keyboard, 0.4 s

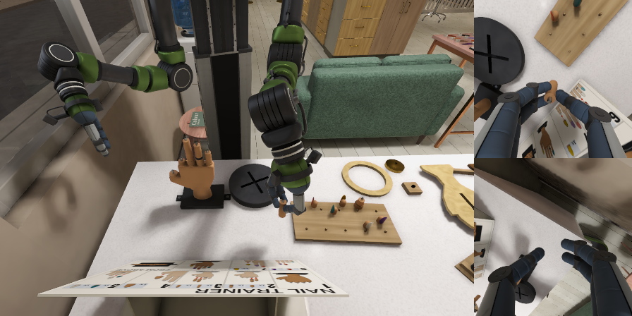R -393 411 483, 12 98 -17, -55 21 81, 25, tips 0 -22 146, 12 21 147, -12 21 147. L 96 449 309, 0 100 1, 51 1 -86, 5, tips 0 11 143, 12 -11 146, -12 -11 146. Camera 584, -2 69 72, 100 3 0

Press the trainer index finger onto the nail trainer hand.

L> a85 r58 w27 i1 e7 x5 thumb 0 -5 -4 index 0 5 -4 middle 0 4 -3
